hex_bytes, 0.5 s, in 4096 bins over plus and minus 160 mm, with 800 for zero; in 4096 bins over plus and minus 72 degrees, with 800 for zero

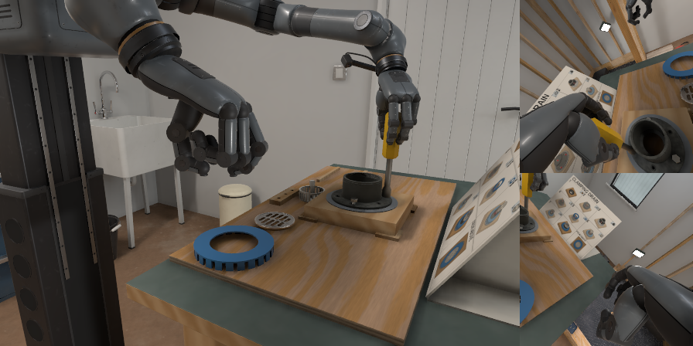R -48 114 390, 0 100 0, 96 -1 -27, 9, tips 17 29 107, 25 64 109, 6 44 75, -13 40 67. L 273 128 750, 0 100 1, -8 -1 100, 34, tips 17 -21 124, 26 -71 125, 6 -71 125, -13 -40 64. Base. Camera 319, 0 27 96, 100 0 0

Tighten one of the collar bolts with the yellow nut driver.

800800800800800800E848008008008008008008008008008008008007DA7DB7FA80E7FB362A7E80080080080080080080080080080280480E800800800
